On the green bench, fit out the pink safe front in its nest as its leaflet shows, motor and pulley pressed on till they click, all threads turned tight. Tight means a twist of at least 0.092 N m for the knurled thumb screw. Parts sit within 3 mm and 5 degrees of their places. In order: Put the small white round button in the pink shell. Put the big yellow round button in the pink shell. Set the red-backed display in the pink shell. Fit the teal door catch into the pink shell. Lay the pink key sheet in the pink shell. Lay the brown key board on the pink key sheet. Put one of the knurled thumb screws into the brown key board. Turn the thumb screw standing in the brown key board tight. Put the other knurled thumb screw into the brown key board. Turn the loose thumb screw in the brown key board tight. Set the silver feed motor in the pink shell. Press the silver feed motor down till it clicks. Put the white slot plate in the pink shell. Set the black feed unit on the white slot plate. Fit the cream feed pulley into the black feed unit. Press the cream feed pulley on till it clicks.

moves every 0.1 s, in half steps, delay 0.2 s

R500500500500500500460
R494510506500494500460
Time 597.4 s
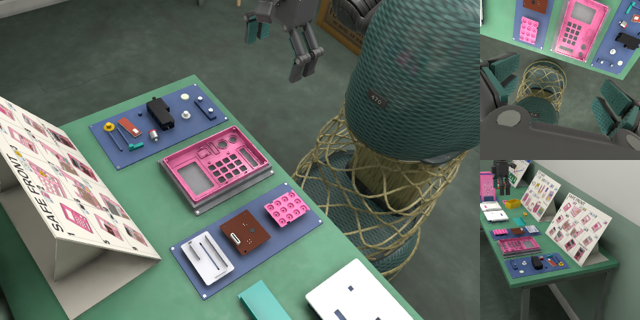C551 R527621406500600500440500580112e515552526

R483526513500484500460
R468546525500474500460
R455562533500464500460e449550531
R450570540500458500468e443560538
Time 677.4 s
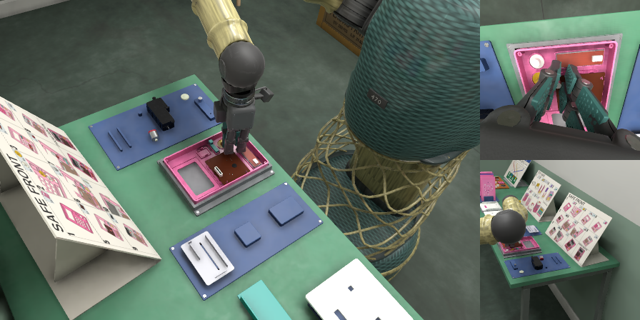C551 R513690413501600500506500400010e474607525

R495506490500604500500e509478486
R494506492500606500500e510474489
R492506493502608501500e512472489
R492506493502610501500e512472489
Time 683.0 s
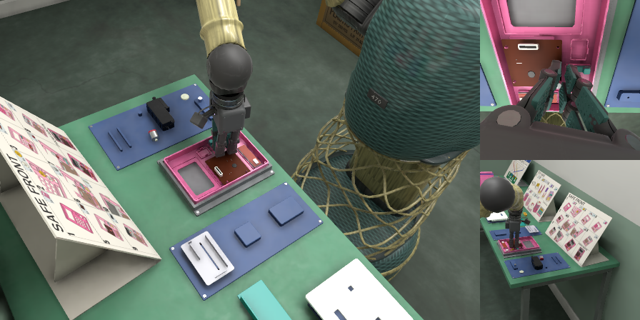C551 R507690413501600500485500599009e487582521

R500504500499502502500
hold
hold
R500500494500456500506e487518500
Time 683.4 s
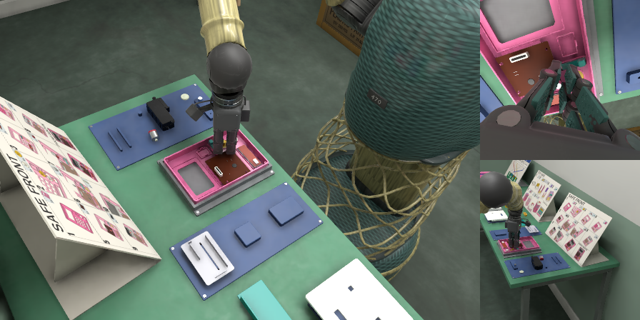C551 R507690413501600500497500600009e488581521

R501496490500410500500
R501494490500392500500e476540502
R507496492500392500500e475542504
R509500492498392499500e478540501
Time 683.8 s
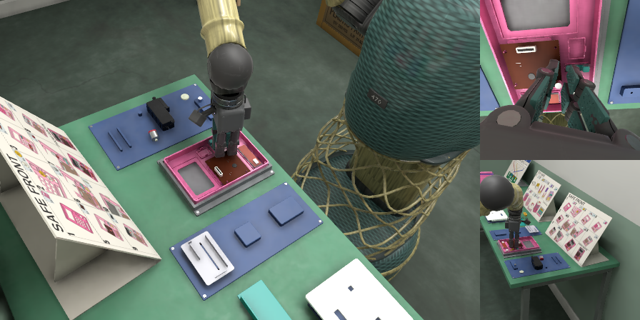C551 R507690412501600501455500589016e484586521

R509500492498390499500e480536502
R510500495498390499500e482532502
R511500498500392500500e482532502
R513500500500392500500e482534502
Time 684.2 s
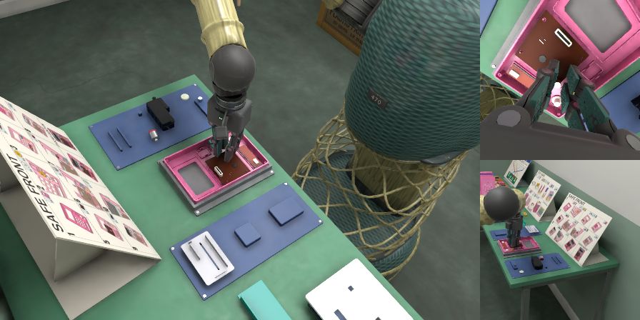C551 R509690410501600500404501528016e480594521

R511500504498392499500e485532506
R509500505498392499500e487530508
R509500505498392499500e489530509
R509502505498396499500e490526509
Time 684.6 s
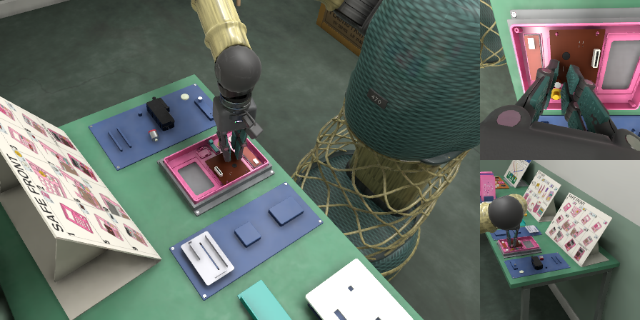C551 R511689411501600500414501450016e477601522

R508502509500396500500e489530509
R504500512500396500500e490530511
R501502511500396500500e489530513
R499504510498396499500e492526512
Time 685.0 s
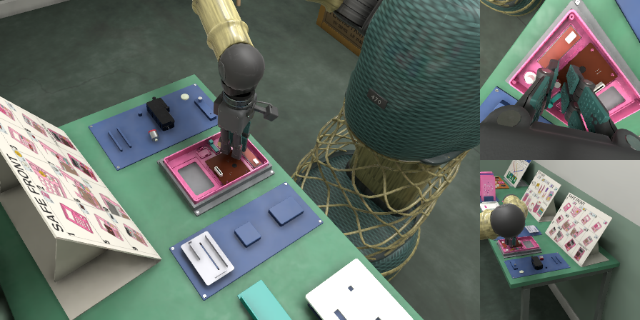C551 R513690412501600500475501403016e474607525

R500502506498416499492e494520511
R502502501500492500500
R503502492502566501500e504486489
R502502488502598501500e505478485
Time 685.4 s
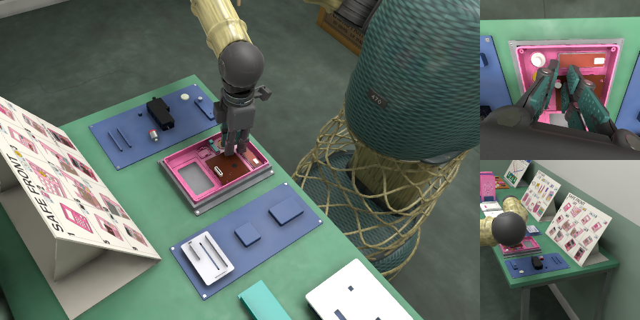C551 R512690414501600500537500407011e473611526

R499504489502604501500e507476485
R498504489500606500500e508476488
R495504490500604500500e510476489
R494506492500604500500e510474489
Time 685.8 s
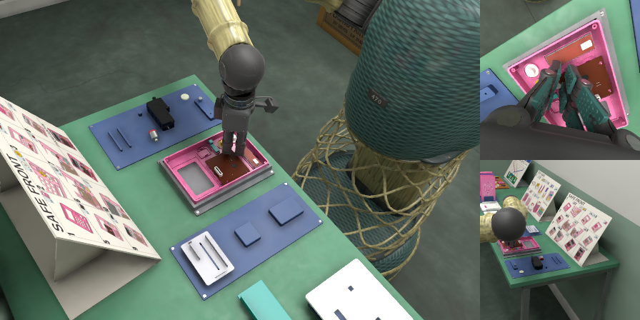C551 R512690412501600500458501409010e475606523

R492506493502608501500e511472491
R491506495502608501500e511472491
R491504497500608500497e513472494
R490504499500610500505e514472496
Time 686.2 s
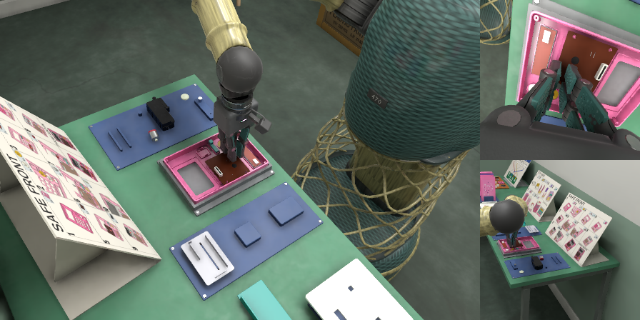C551 R511691410501600501409501457010e477600521

R489504501502610501500e516470497
R490504503502608501500e516470497
R492504506501608503500e518466498
R494504506501610503500e520464498
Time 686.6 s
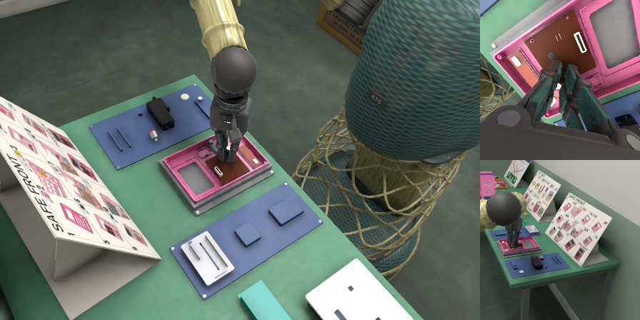C551 R508691411502600501411501546010e480593521

R495504509502610501500e522462497
R497504509502608501500e522460497
R497504508502582501510e518468496
R501500498500500500506e501498498
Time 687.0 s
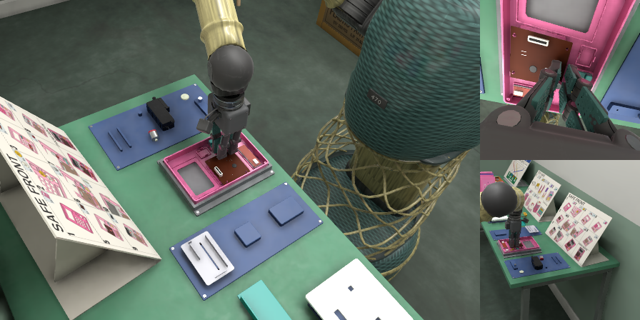C551 R507691412501600500463500593010e485585521

R503492492500426500500e486524504
R503492491500396500500e478536503
R507498492498390499500e478538501
R509500492498390499500e480534502
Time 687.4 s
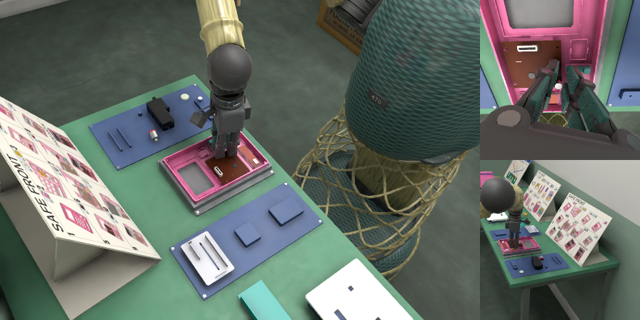C551 R507690412501600501452500588016e483588521

R510500495498392499500e483532501
R510500495498392499500e483534501
R511500498499392502500e483534501
R512502502500392500500e484532503
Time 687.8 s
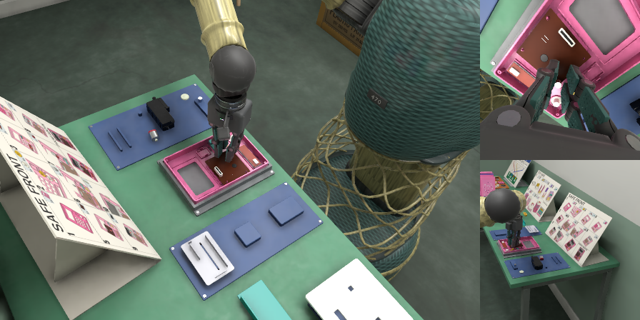C551 R509690410501600500403501524016e479596521

R511502504498392499500e487530506
R509502503498392499500e487530508
R509502505498394499500e487530506
R508502507500400500500e489528509
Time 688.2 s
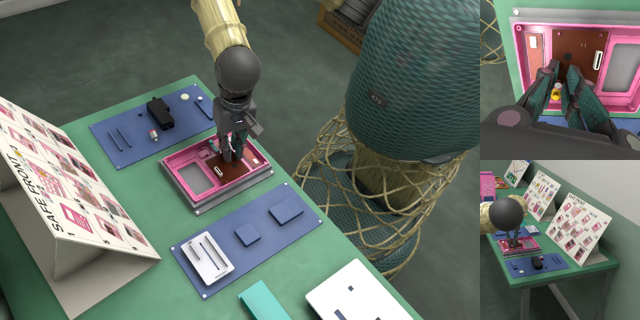C551 R511690411501600500416501446016e476602522

R504502506500434500500
hold
hold
hold
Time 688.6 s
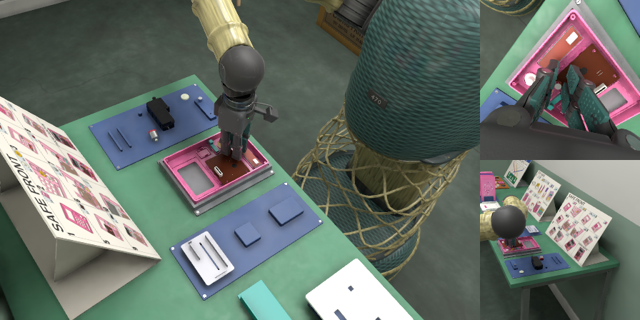C551 R512691412501600500460501408016e475606524

R502500501500500500484
hold
hold
hold
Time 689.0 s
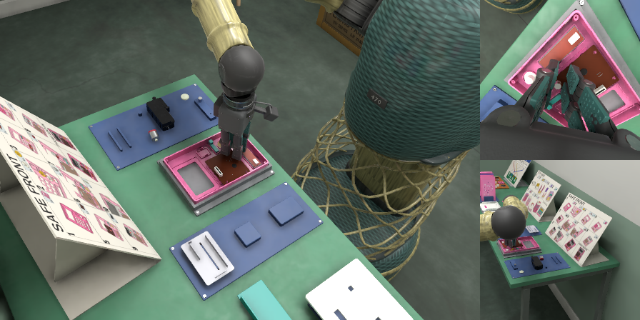C551 R513691412501600500460501408009e475606524

R501500498500508500500
R499500497500522500500
R499502496500532500500
R499502496500536500500
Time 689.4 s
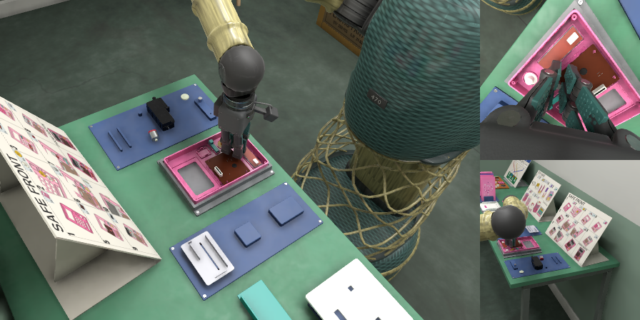C551 R512691412501600500453501412009e475606523

R499502497500538500500e501496496
R497504497500538500500
R497504497500538500500
R497504497502538501500
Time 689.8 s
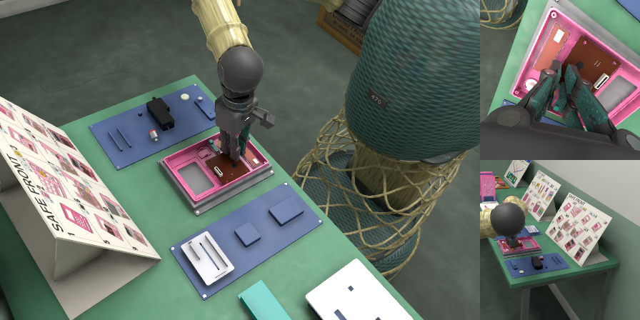C551 R512691411501600500431501428009e475604523

R497504497502536501500e502496494
R497502497500536500500
R497502497500538500500
R497502497500538500500
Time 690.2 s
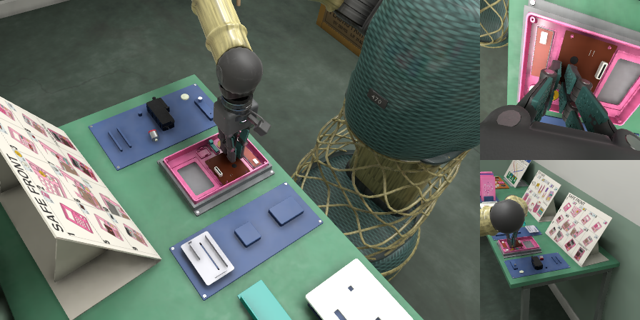C551 R511691410501600501414501449009e476602522

R499502497500532500500
R499502497500524500500e500498500
R500500500500496500500
hold
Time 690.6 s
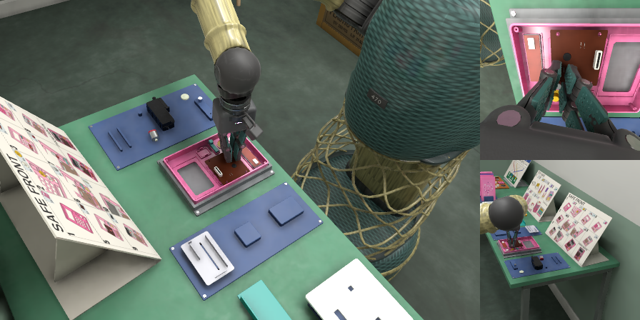C551 R510691410501600501404501471009e477599521

hold
hold
hold
R501502498500516500500
R499504497500532500500
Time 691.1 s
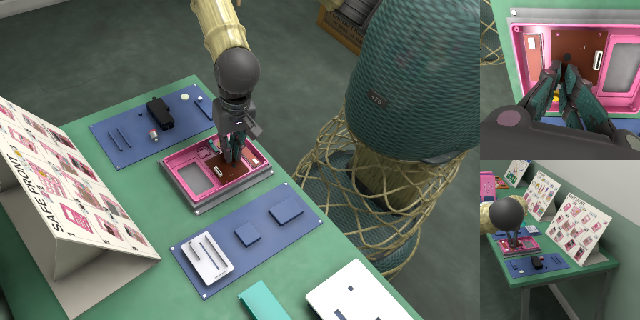C551 R511691410501600501406501466009e477600521

R498504499500538500500
R498504499500536500500
R500504500500528500500e503498499
R500504500500520500500
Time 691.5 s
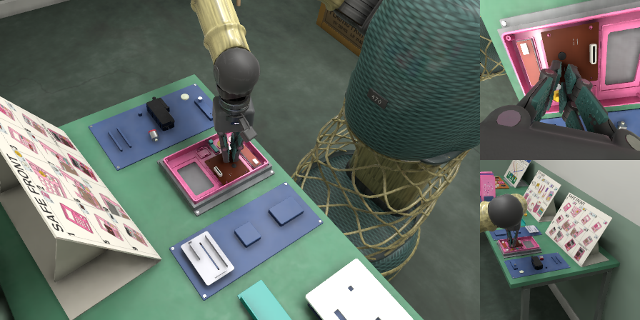C551 R510691410501600500401501489009e478597521

R500504500500516500500
R500504500500514500500
R500504500500514500500
R500504500501516498500
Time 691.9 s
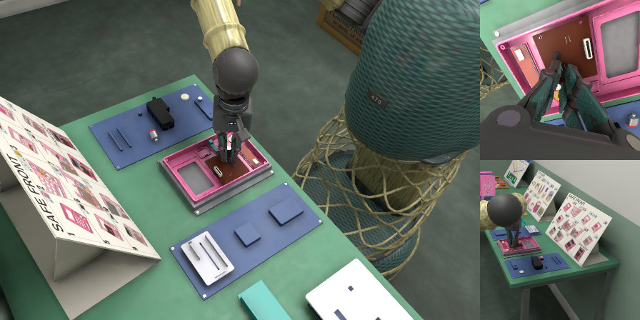C551 R510691410500600501400500502009e479596521

R500504500500524500500
R500504500500532500500e502494501
R497504501500538500500
R497504501500536500500
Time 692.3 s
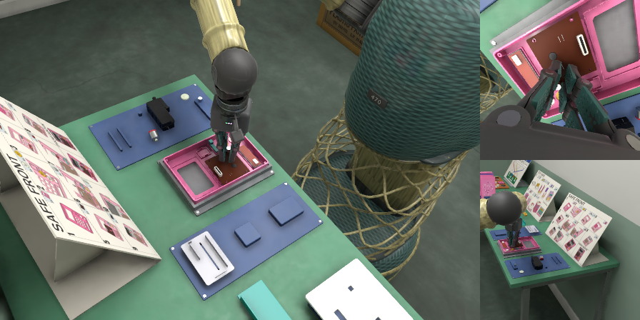C551 R509691410501600501402501519009e480595521

R500504500500522500500
hold
hold
R502502501500502500500
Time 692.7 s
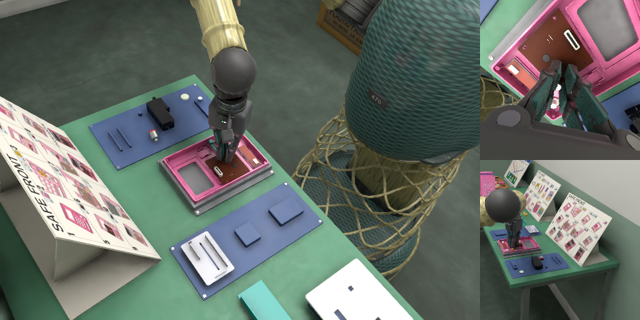C551 R509691410501600501406501535009e480593521

R502500501500502500510
R502500501500502500507
hold
hold
R501498498
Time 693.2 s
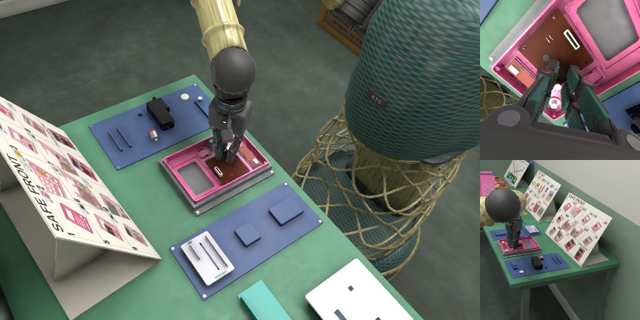C551 R509691410501600501407501536016e480593521

R501486498e498502506
R499472502500498500500
R495462515500490500500
R488456530500476500506
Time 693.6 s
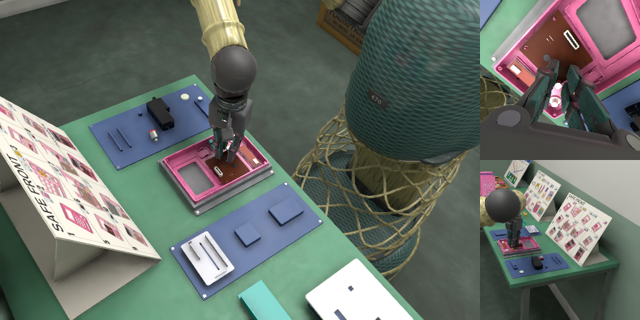C551 R509688410501600501406501535016e481593522

R476468559500454500500e499520578
R465488583500436500500e494544604
R459498596500428500500e498552618
R460498598499424502500e506554618
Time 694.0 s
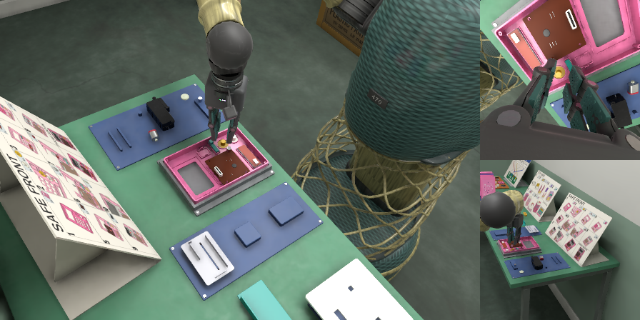C551 R503682422501600500400501504022e481597538

R460496598499424502500e513556616
R460498598500426500500e519558612
R462498595500428500500e523560601
R465502585501434503500
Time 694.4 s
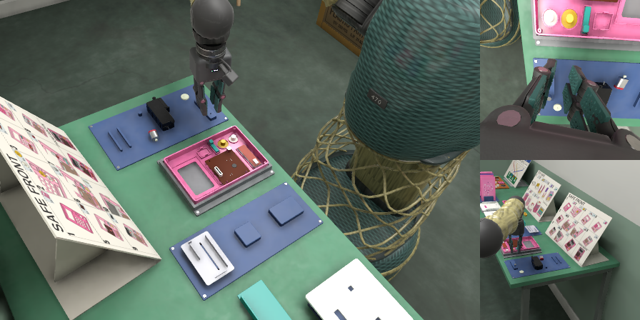C551 R494681443500600499413500450022e483609563

R476512557501454503500
R488524530502474501500
R495518509
R499506502
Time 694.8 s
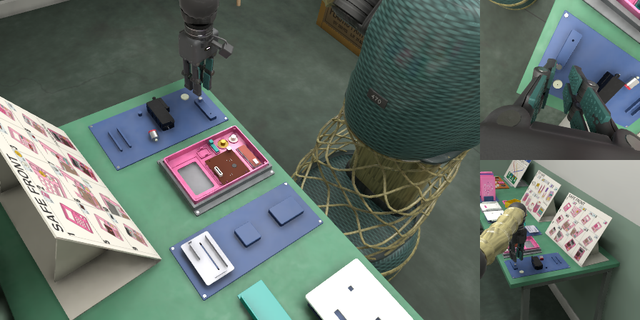C551 R488684457500600499436499423022e486618578

hold
hold
R498518499500500500497
R498534499
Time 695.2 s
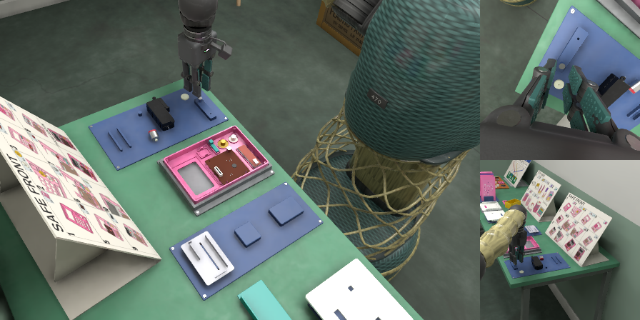C551 R488684457500600500437500422022e487619578

R500536500
R503526499
R501512498
hold
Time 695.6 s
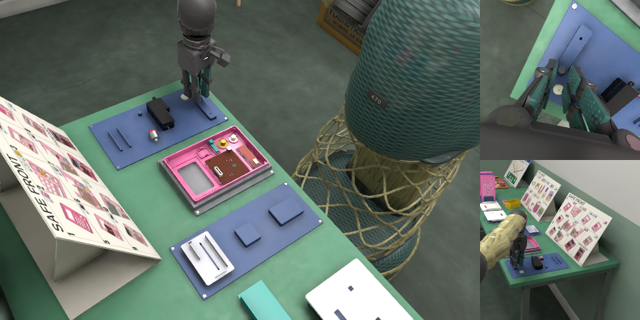C551 R488691457500600500437500422019e486620577

R500500500
R502500501502500501495
hold
hold
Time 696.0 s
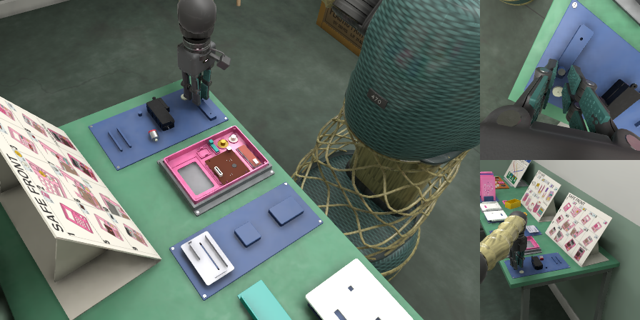C551 R488692457500600500437500422019e486620577

hold
R500498500500500500494
hold
R501500498
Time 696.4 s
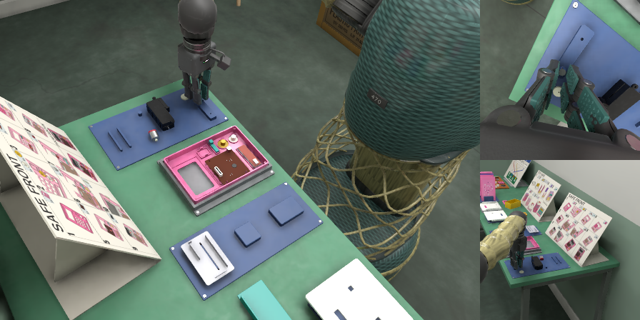C551 R488692457500600500437500422010e486620577

hold
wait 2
R500482500
R501464496500498500500e502496501
R506462475499478502500
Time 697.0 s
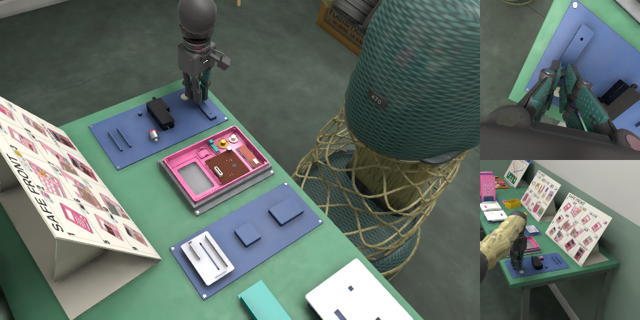C551 R488692457500600500437500422010e486620577

R510470446500452500500
R513482418500426500500
R515492400500408500500e463470397
R518496392500402500500e462478388
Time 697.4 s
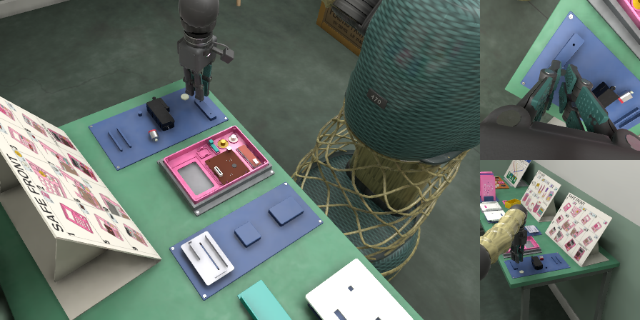C551 R489684449500600500458500409010e482614567

R518498390498400499500e468484388
R518498390498400499500e473490387
R518498392498402499500e476498389
R514498395498404499500e482500392
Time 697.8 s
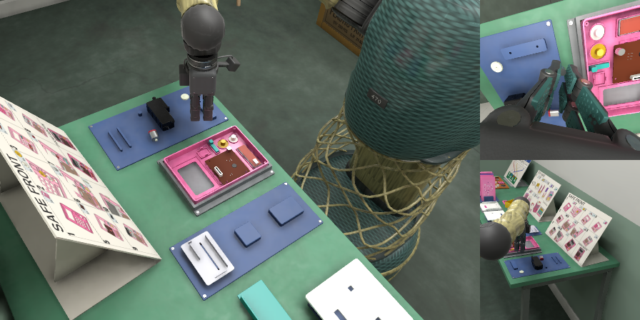C551 R493684426500600500530500405010e476610542

R513504405498412499500e487506403
R512516434498440499500e490512431
R507528467499468502500e491518463
R501520490497488501500e496512488
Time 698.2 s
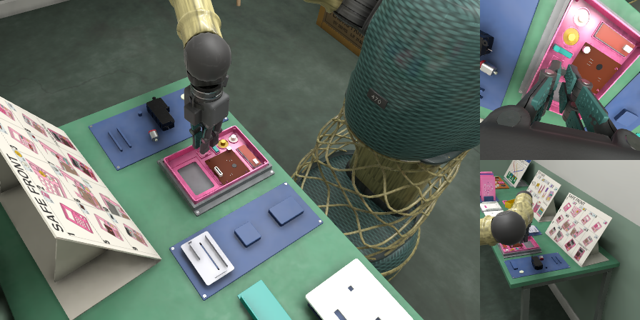C551 R497684405501600501583500444010e473611521

hold
hold
R500498500500500500500
hold
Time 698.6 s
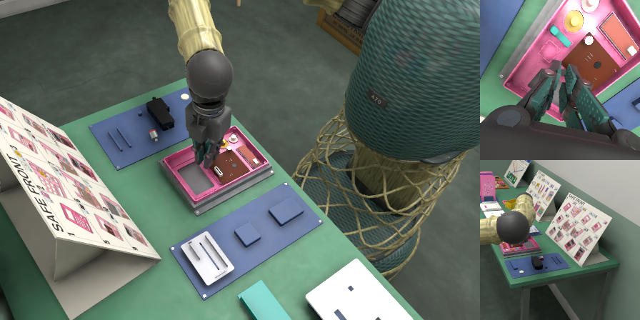C551 R497688402500600500587500451010e472612520

R500500500
R500504500
R500508500
R500508500
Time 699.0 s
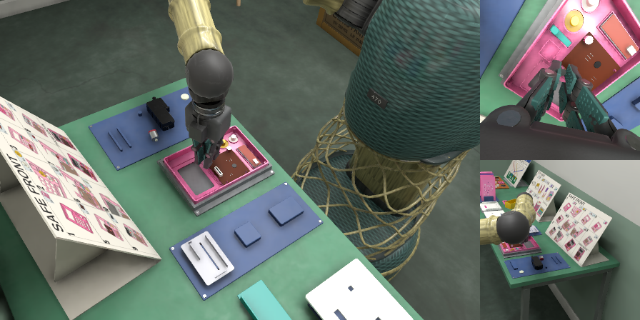C551 R497688402500600500587500451010e472612519

R502506501
hold
R500502500
R500502500
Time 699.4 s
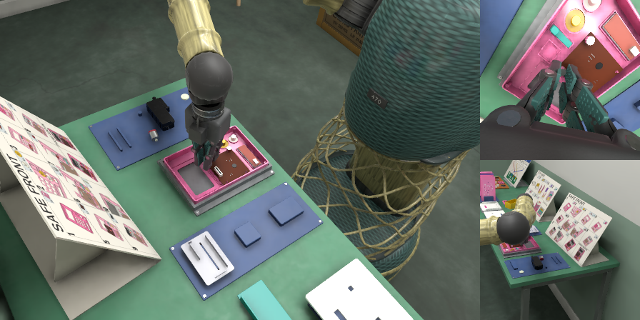C551 R497689403500600500587500451010e472613519

R501504498
hold
R500502500
hold
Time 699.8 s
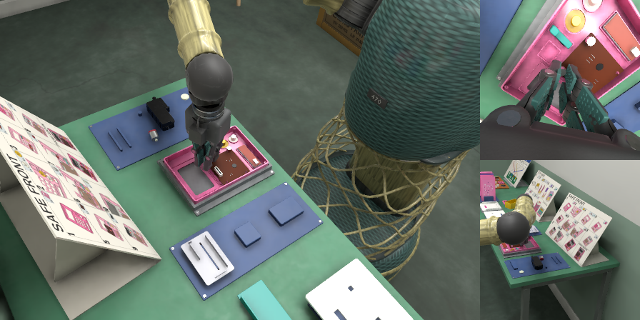C551 R497690402500600500587500451010e472613519

R500502500
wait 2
R497504503500544500497e503494505
R496504507500586500500e506488502
R495506509502604501500e507482504
R497508509502606501500e507480504
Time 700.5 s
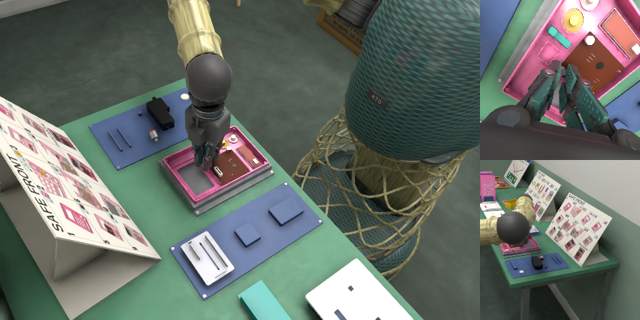C551 R497690403501600500568499427010e472612520

R499508510502606501500e507482504
R501508511500604500500e509478505
R503510510500604500500e509478503
R505508510502606501500e510476501
